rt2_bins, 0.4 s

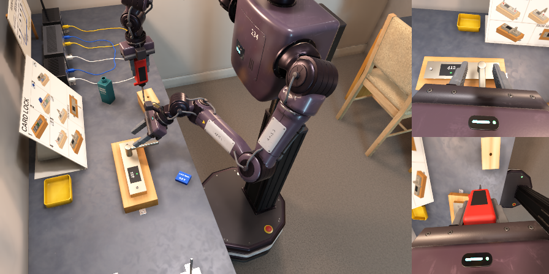R 419 -257 304, 0 1 -100, -99 -13 0, 42. L 497 -59 169, 77 -9 -64, -11 -99 1, 50. Base. Camera 579 703 1066, -27 -58 -77, -93 36 5

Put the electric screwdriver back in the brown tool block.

0 104 62 94 128 128 123 181 126 121 128 128 130 138 138 128 128 128
